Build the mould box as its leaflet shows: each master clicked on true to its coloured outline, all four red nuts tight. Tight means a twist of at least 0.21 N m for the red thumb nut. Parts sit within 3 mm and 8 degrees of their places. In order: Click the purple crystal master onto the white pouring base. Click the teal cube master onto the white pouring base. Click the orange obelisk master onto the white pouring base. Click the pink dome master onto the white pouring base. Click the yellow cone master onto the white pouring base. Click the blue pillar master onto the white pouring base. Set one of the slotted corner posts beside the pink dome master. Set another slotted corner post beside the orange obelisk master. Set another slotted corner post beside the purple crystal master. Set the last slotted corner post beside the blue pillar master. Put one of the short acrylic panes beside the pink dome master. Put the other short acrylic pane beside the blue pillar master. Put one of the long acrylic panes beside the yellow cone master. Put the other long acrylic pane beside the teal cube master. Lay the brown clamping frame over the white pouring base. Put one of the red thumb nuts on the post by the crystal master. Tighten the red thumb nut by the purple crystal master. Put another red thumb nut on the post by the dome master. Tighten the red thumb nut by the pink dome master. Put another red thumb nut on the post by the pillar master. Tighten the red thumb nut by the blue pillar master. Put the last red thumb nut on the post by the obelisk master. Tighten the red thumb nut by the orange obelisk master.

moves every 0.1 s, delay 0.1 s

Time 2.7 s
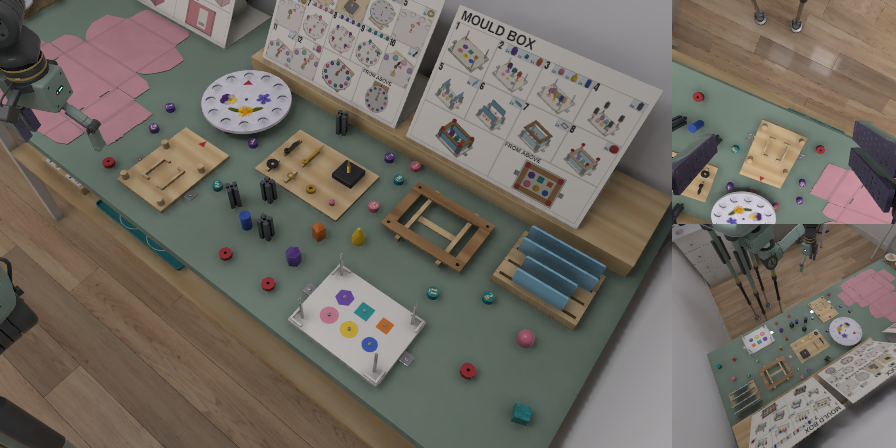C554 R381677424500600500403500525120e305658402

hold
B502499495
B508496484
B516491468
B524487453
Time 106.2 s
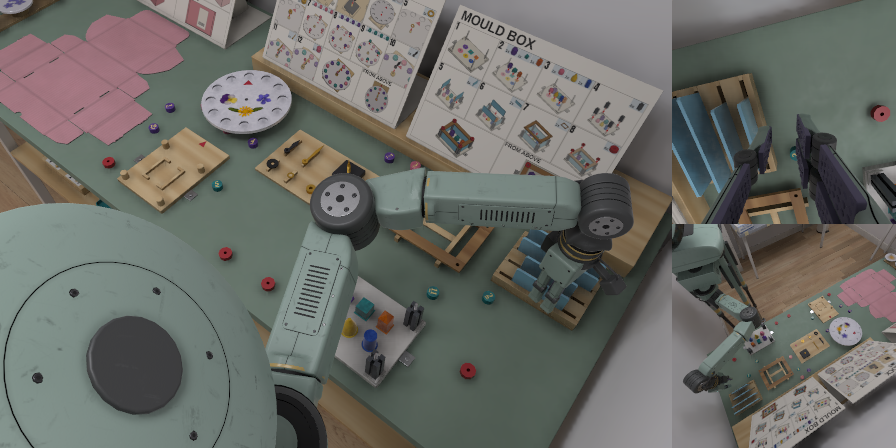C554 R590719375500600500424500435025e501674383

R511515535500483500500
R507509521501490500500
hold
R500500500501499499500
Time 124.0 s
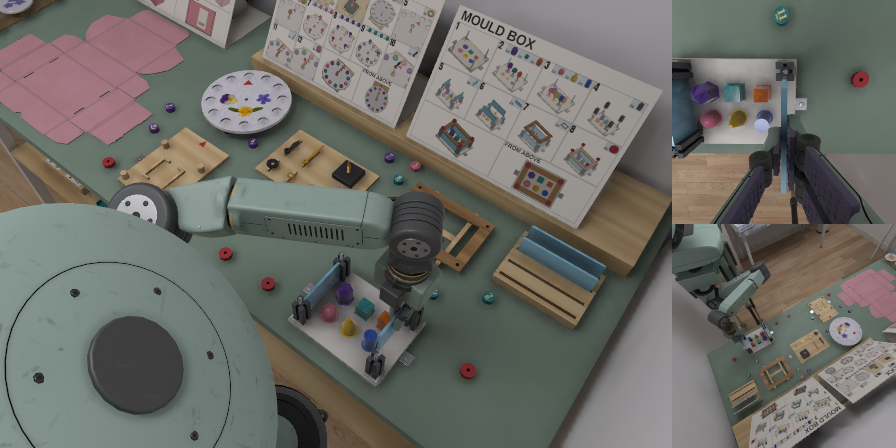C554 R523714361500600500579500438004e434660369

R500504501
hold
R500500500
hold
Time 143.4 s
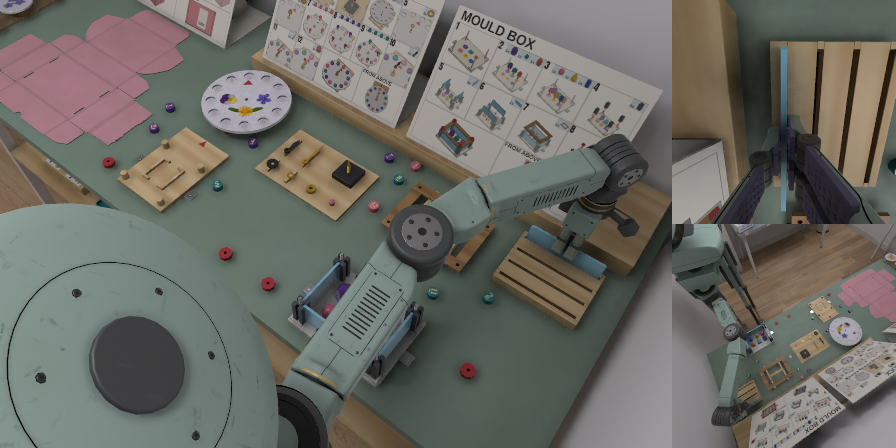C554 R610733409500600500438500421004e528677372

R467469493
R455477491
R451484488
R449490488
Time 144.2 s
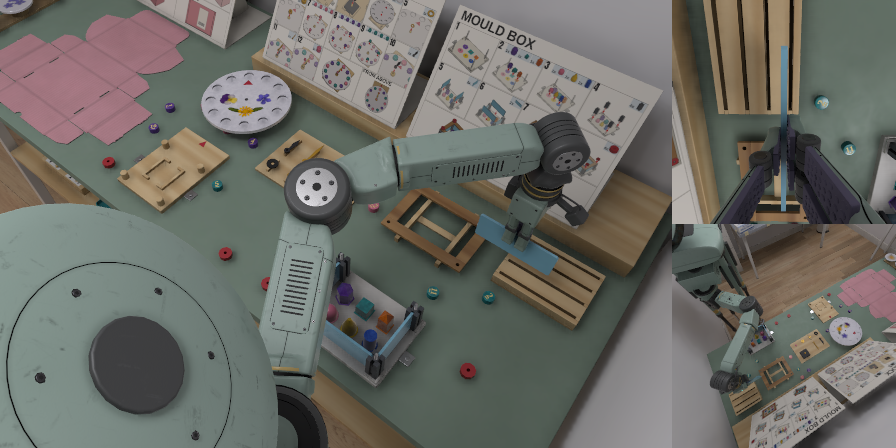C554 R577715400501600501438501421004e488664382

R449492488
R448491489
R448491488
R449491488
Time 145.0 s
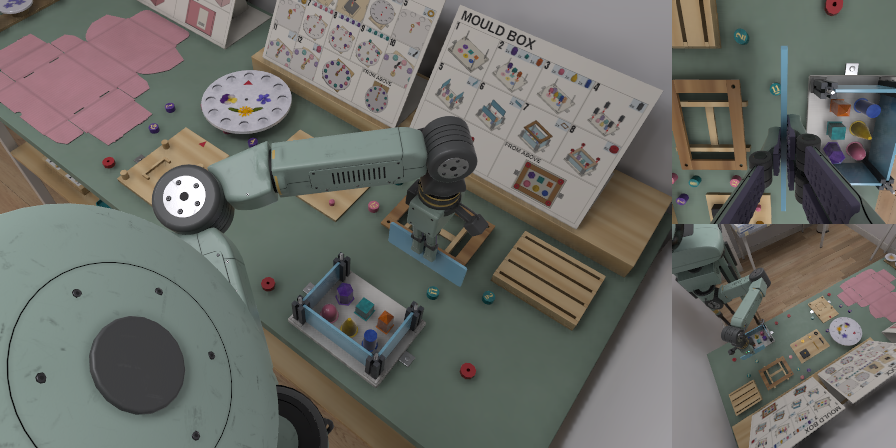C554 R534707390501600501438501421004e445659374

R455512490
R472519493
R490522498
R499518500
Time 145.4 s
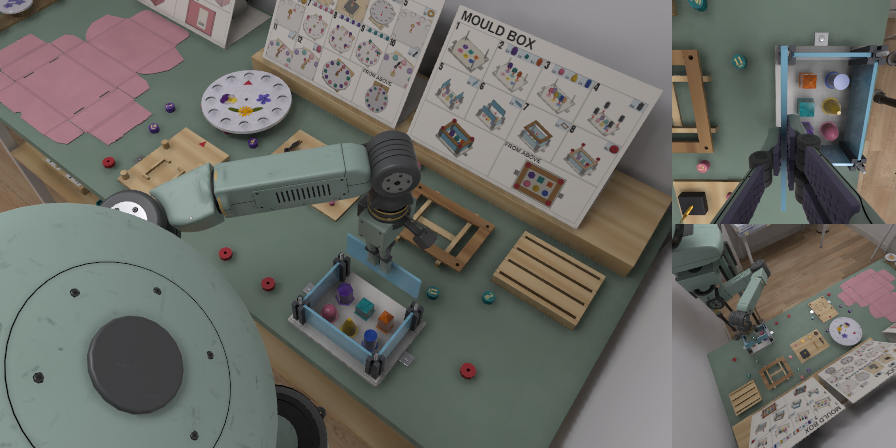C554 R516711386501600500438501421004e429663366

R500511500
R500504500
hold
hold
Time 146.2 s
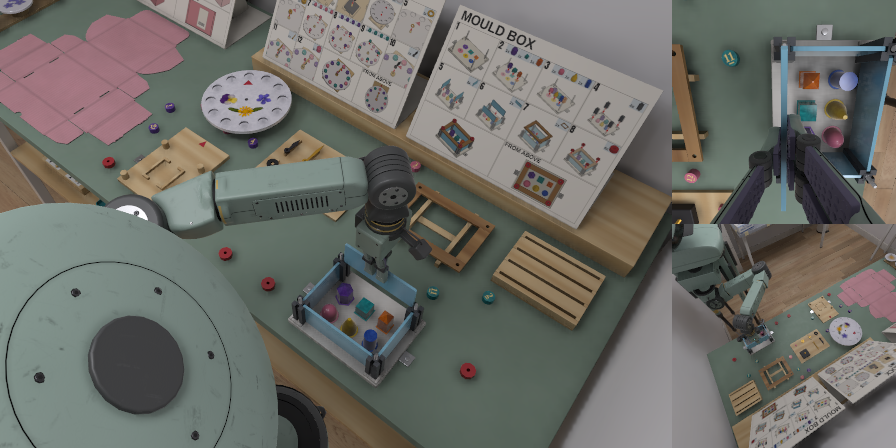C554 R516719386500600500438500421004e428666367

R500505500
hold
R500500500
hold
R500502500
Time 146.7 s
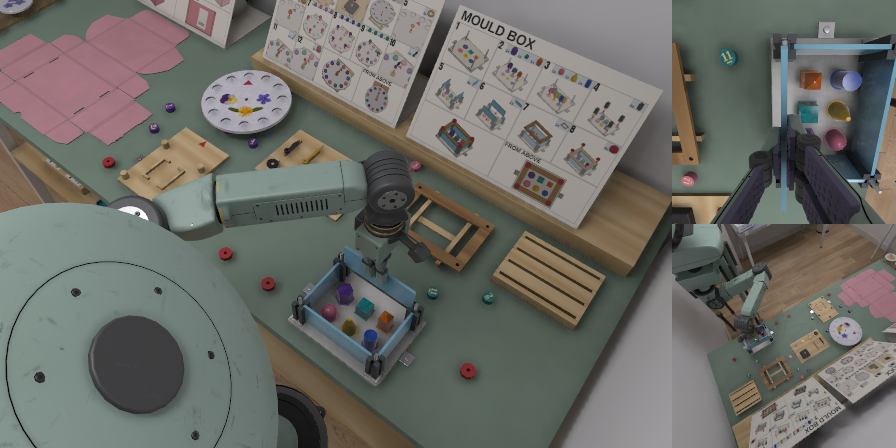C554 R516721386500600500438500421004e428667367

R500512500
R500523500
R500526500
R500523500
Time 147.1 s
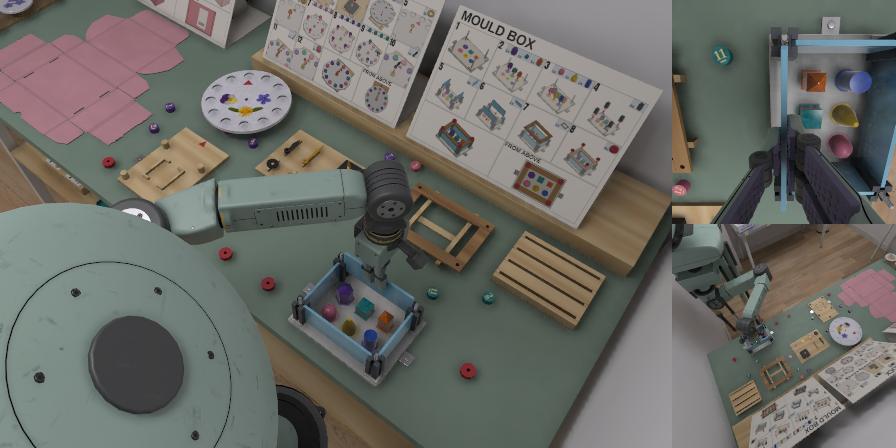C554 R516727386500600500438500421004e428669368

R500517500
R500511500
hold
hold
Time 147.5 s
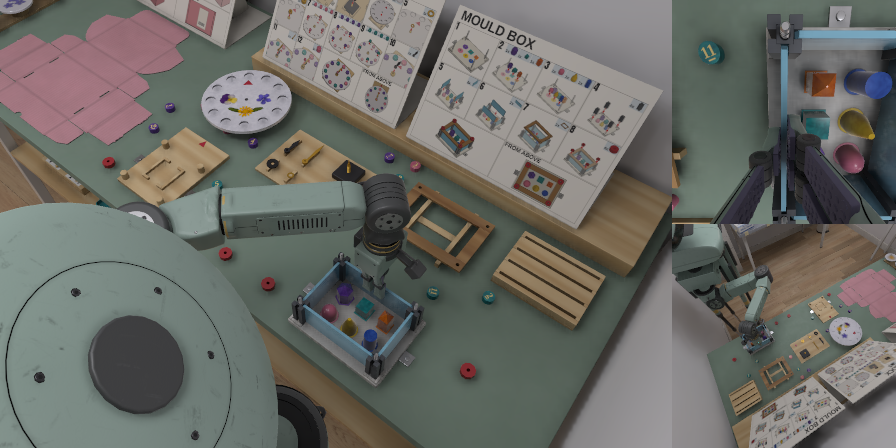C554 R516733386500600500438500421004e427673369

R500502500500500500511
hold
hold
hold
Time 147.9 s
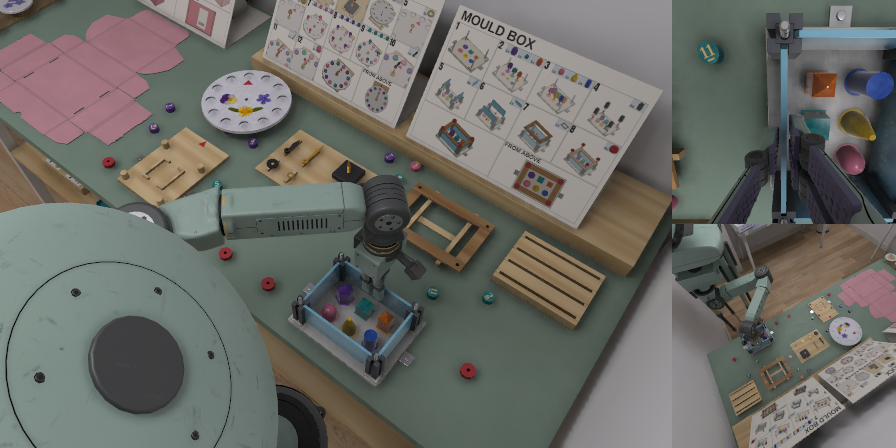C554 R516734386500600500438500421014e427673369

hold
hold
R500483500
R500467500
R500460500
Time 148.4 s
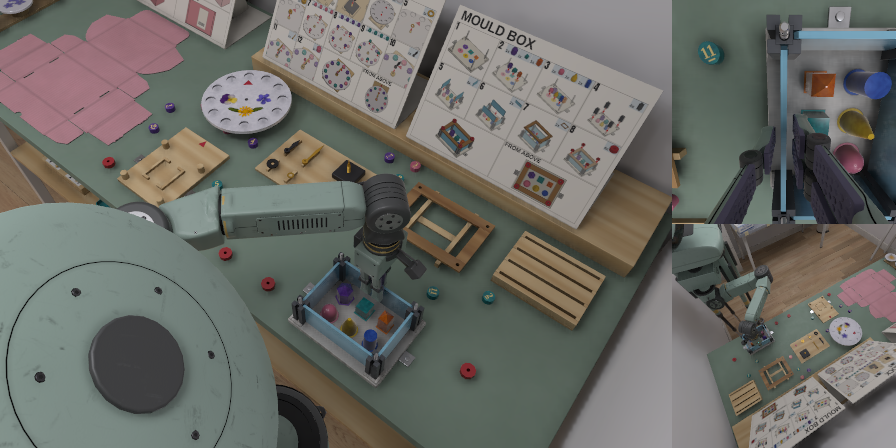C554 R516731386500600500438500421017e427672368

R500463500
R500477500
R500492499
hold
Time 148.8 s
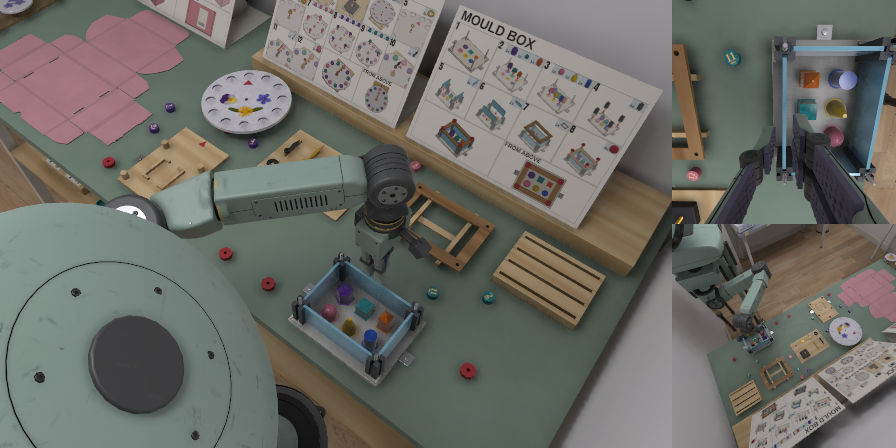C554 R516717386500600500438500421017e428665367

R500500500
hold
B498503508
B494510522
B490518537
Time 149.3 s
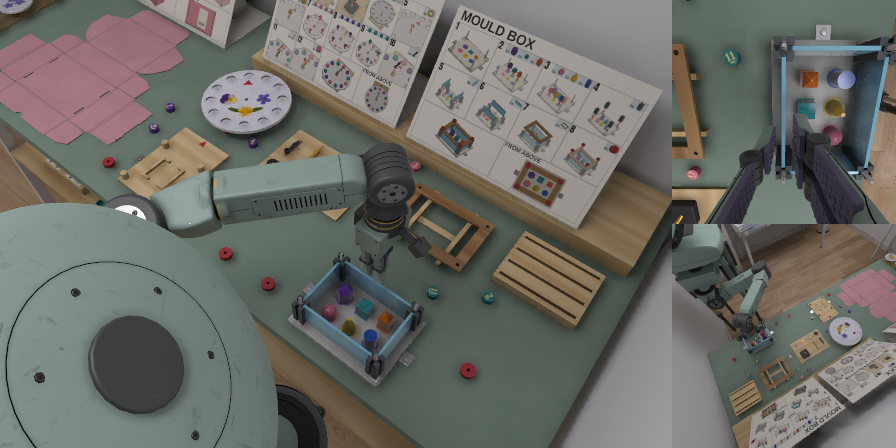C554 R515717387500600500439500421017e427665367

B486524550
B483528561
B481531568
B480532570
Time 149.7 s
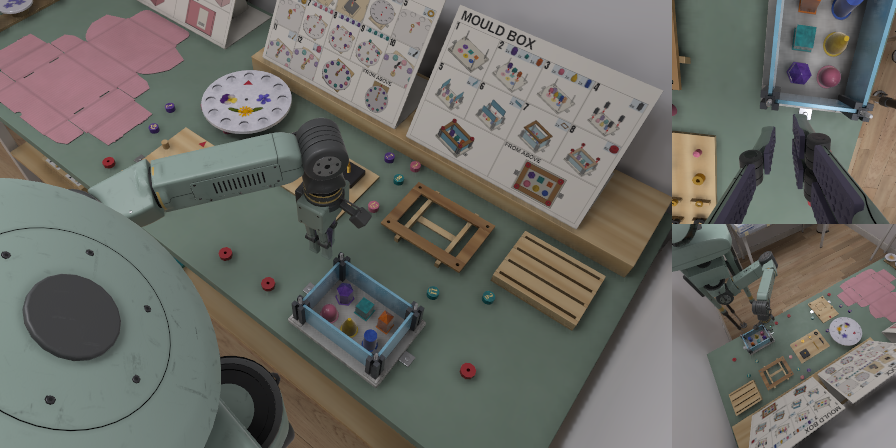C554 R487717401500600500450500413017e403665369

B480531567
B482528562
B485524553
B489518539
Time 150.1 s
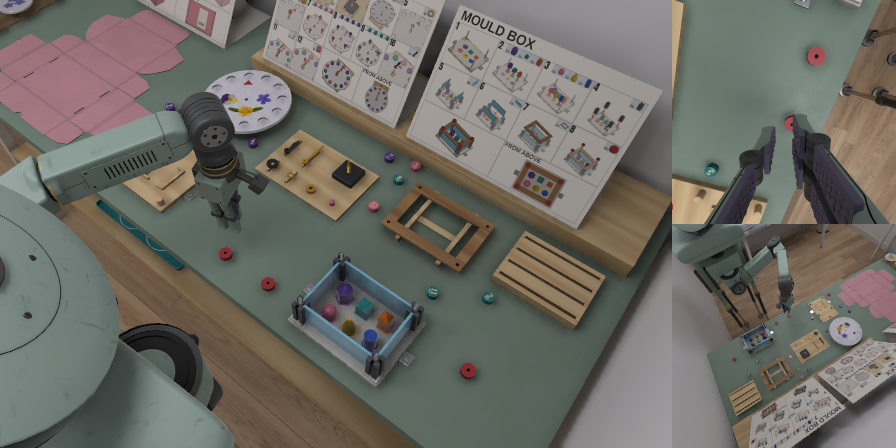C554 R443717413501600500469500405017e367665365

B494511524
B498504510
hold
hold
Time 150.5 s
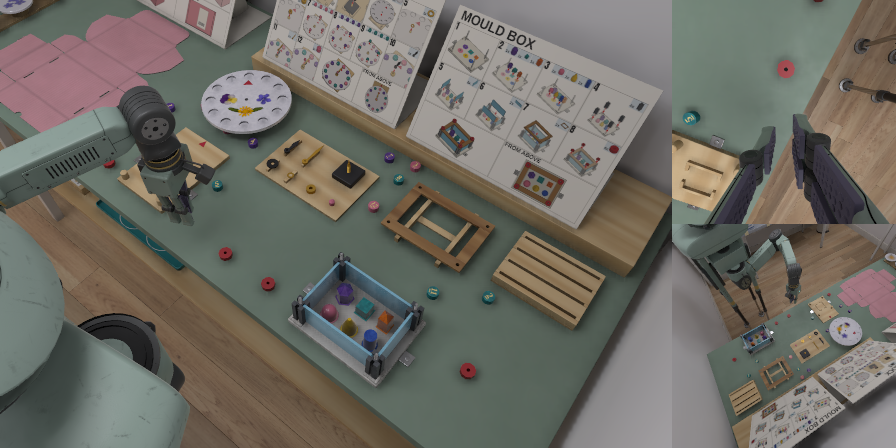C554 R424717416501600500477500403017e353665362

hold
hold
R514499500500502500527
R529499500500504500500
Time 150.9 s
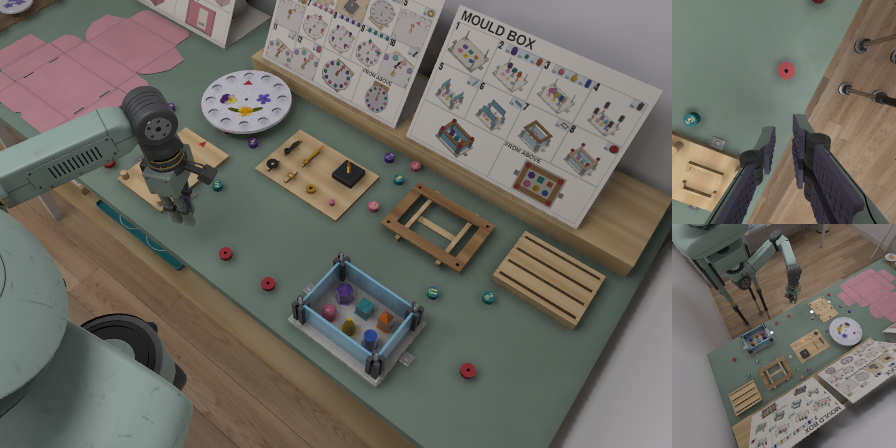C554 R425717416500600500476500403017e353665362

R543502500500505500500
R549504501500505500500
R553505501500506500500
R555506500500506500500
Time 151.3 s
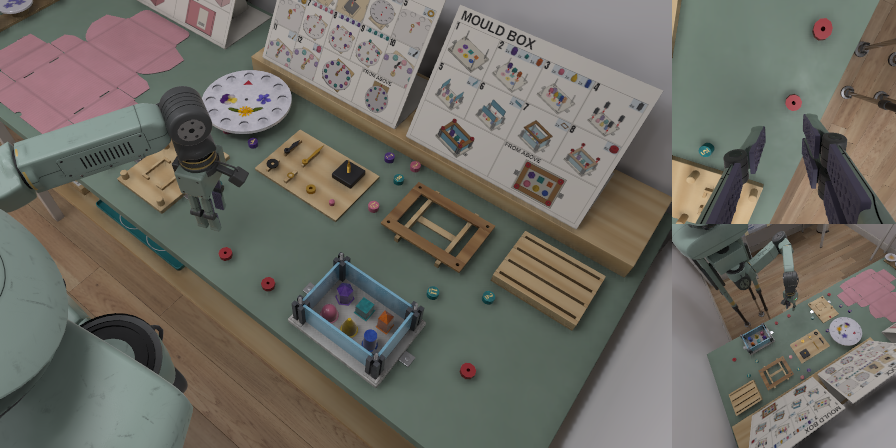C554 R441717416500600500470500405042e362663374

R555506500500505500500
R555506500500505499500
R553506500501505499500
R555506500501505499500
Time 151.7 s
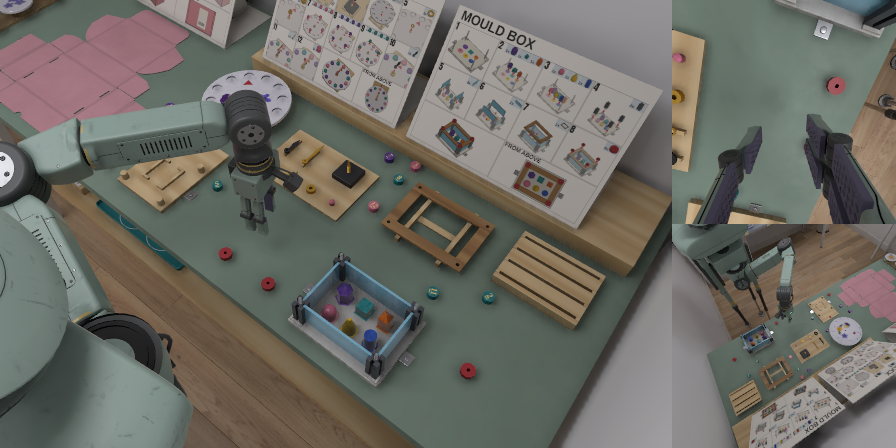C554 R465720417499600499463499407044e379661389

R555506501500505499500
R554506501500505499500
R555506500501506500500
R554506500501506500500
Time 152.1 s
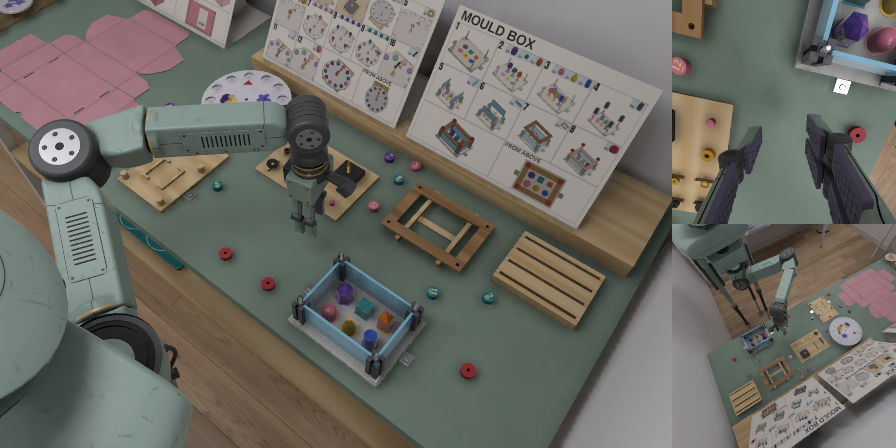C554 R489723417500600499456499410044e400662400

R554506500500505499500
R553506501500505499500
R555506501501505499500
R555506501501505499500
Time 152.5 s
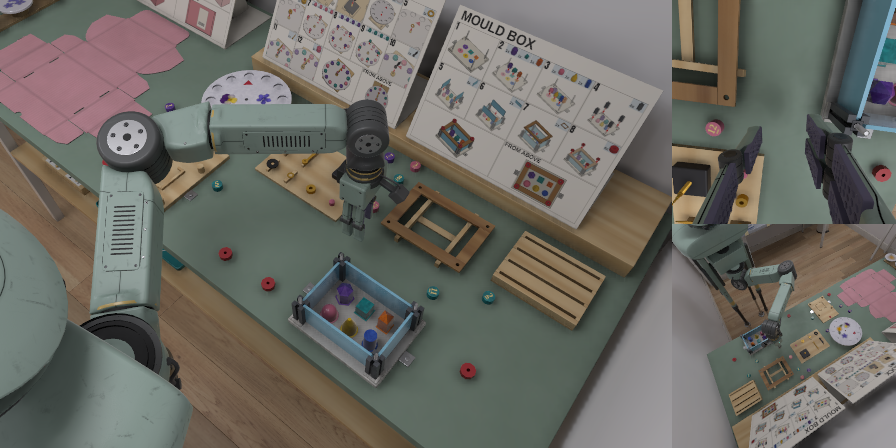C554 R512725417499600499449499414044e423664406

R553508501501505499500
R550512501501505499500
R539517501501506499500
R524518501500505499500
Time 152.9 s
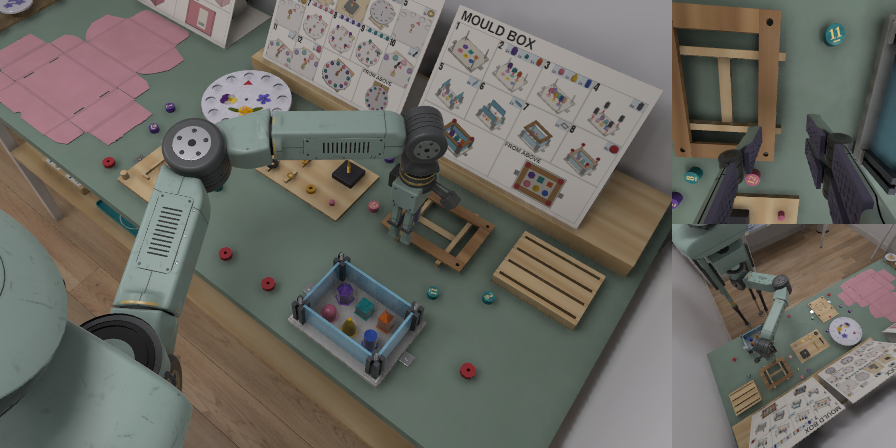C554 R535729417499600500442499418044e446668405

R511512501500503499500
hold
hold
hold
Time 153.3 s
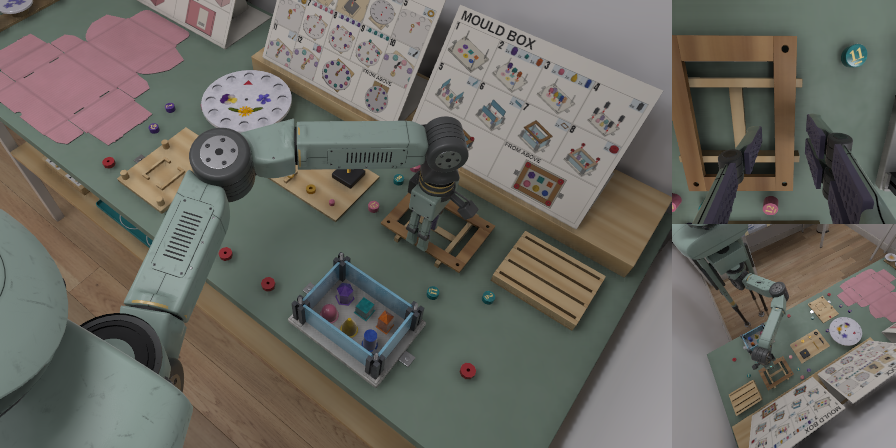C554 R541734417500600500438499421044e452672405

hold
hold
R499500501
hold
hold
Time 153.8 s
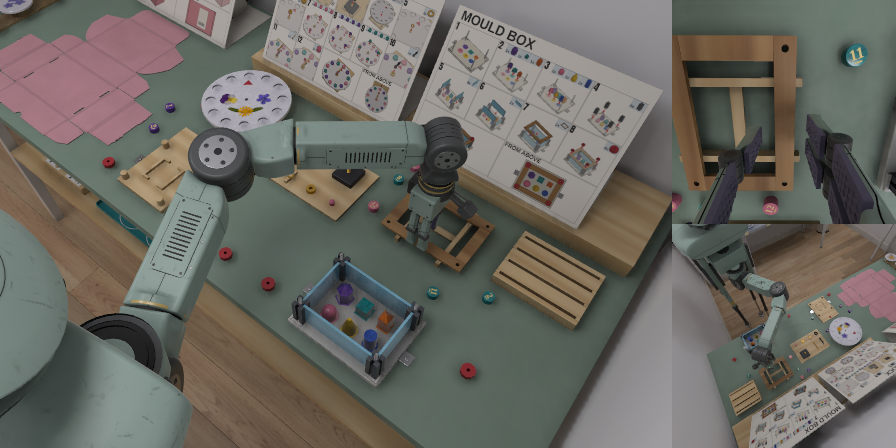C554 R541734417500600500438500421044e452672405

hold
R499515500
R498527500
R498525500
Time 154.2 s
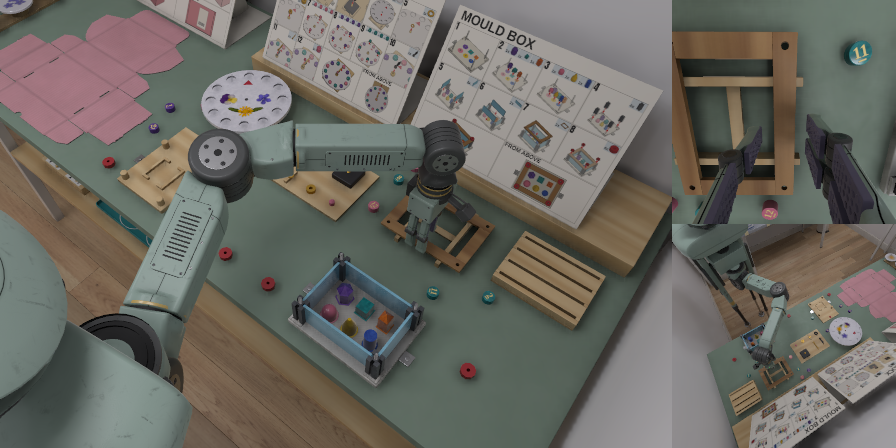C554 R541738417500600500438500421044e452673405

R499514500
R500507500
hold
hold
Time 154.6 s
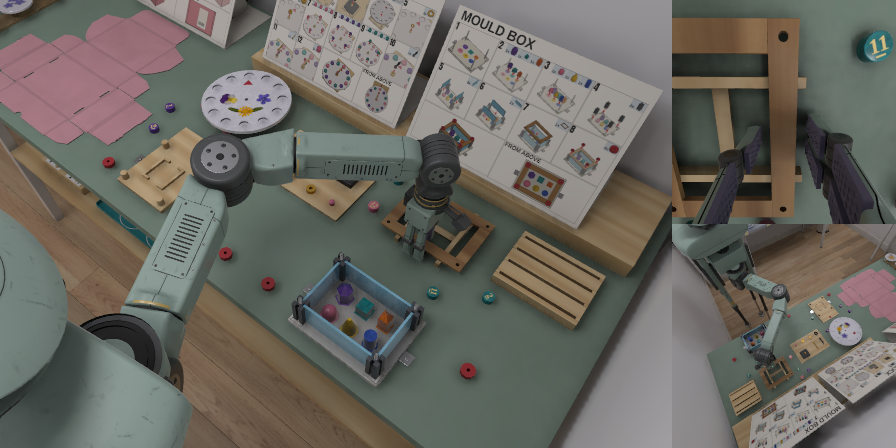C554 R541744417500600500438500421044e451676406

R500499500500500500460
R500499500500500500460
R500500500500500500460
R500500500500500500460
hold
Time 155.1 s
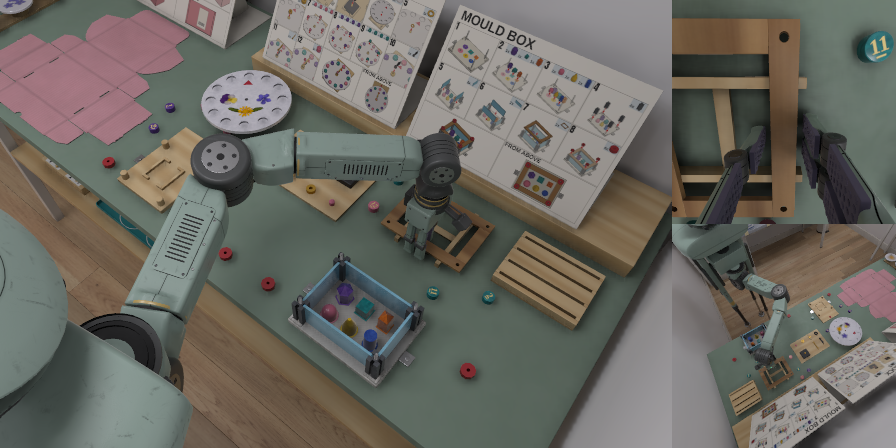C554 R541744417500600500438500421033e451676406

hold
hold
hold
hold
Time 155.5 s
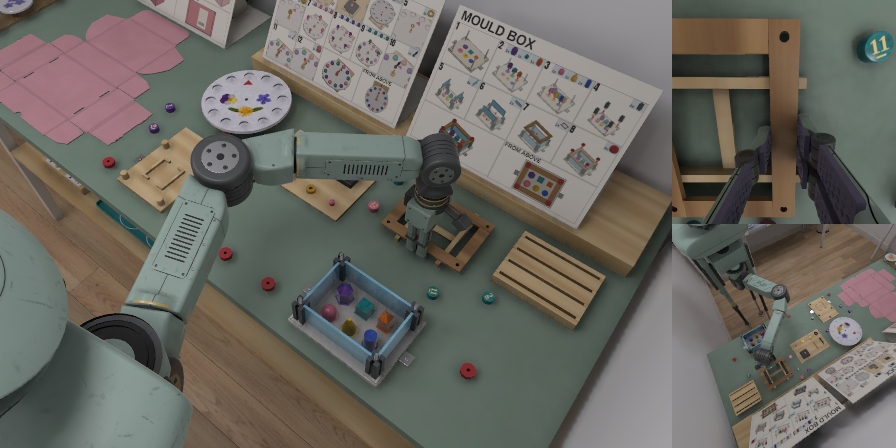C554 R541744417500600500438500421023e451676406

hold
R500487500
R500474500
R500467500
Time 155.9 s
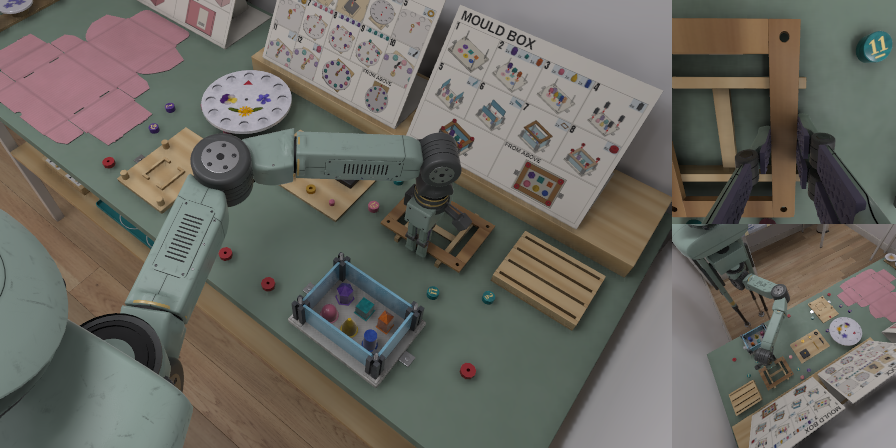C554 R541742417500600500438500421023e451675406

R500468500
R500467500
R498468497
R488471485
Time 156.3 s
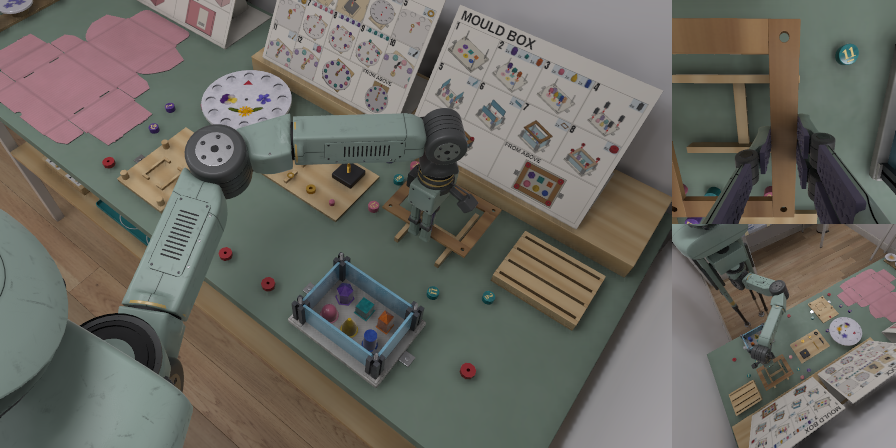C554 R541728418500600500438500421023e451669404

R477478472
R470487464
R468495461
R469501461
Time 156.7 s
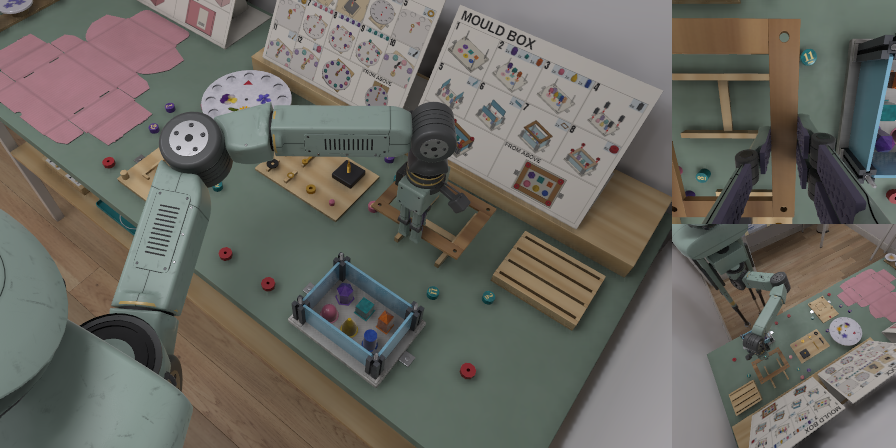C554 R532718407501600501438501421023e442662404

R469503461
R467503459e474502502
R468502460e477510504
R468503460e479507502
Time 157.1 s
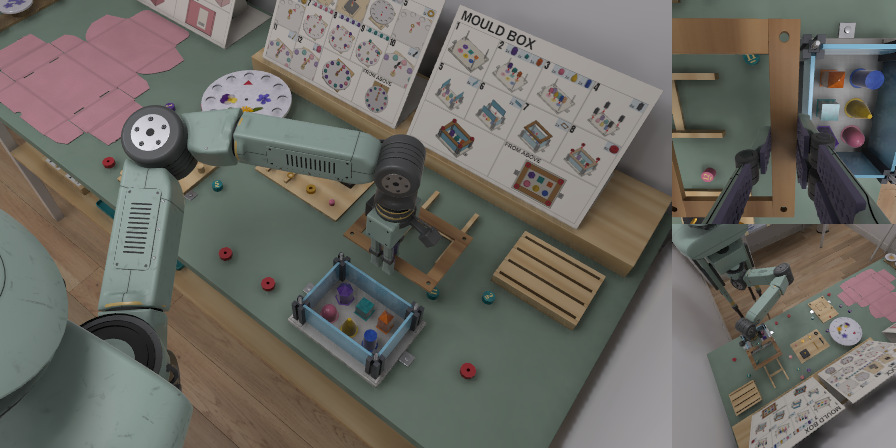C554 R519719390500600501438501421023e430660404

R468503460e480500499
R468503460e481496497
R469503461e483496497
R474503468e487498498
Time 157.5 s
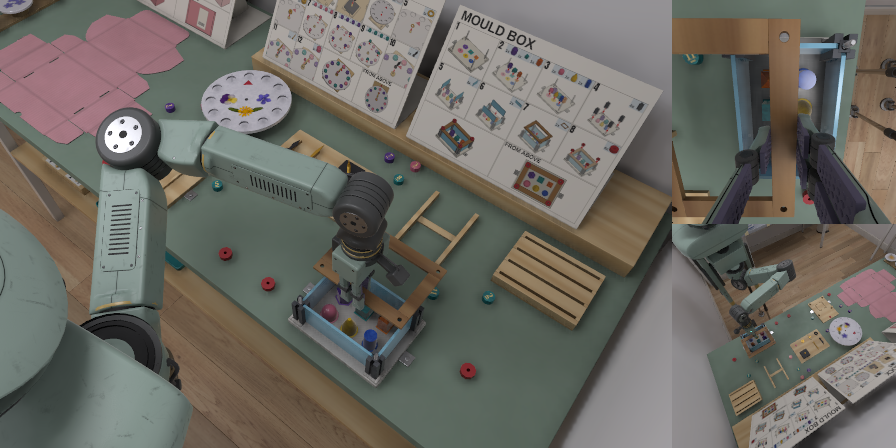C554 R505720373500600500438501421023e420660404

R480503475
R489504486
R497505496
R500507500
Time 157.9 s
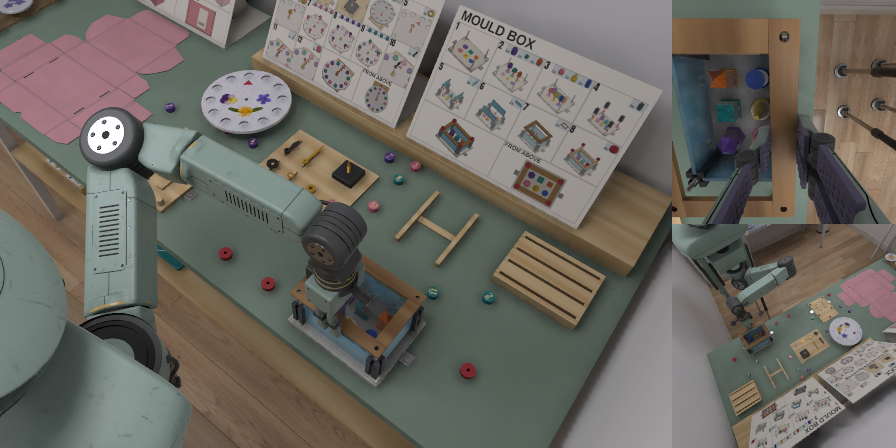C554 R497721363500600500438500421023e416660403

R500507500
hold
hold
hold
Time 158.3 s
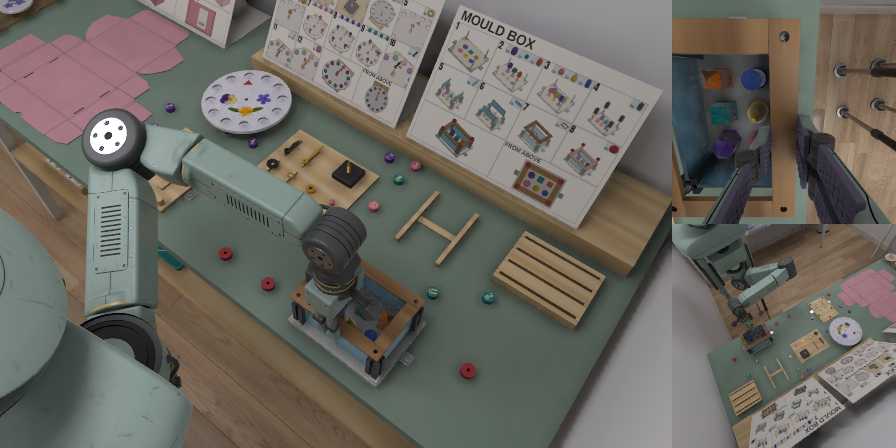C554 R497723362500600500438500421023e416661404

R501503500
R502506500
R502508500
R501507500
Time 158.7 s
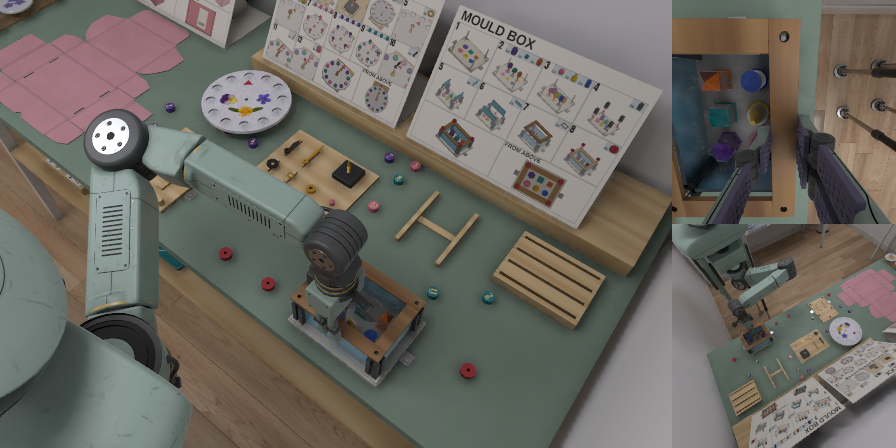C554 R497725362500600499438499421023e417661404

R500505500
hold
hold
hold
R500503500
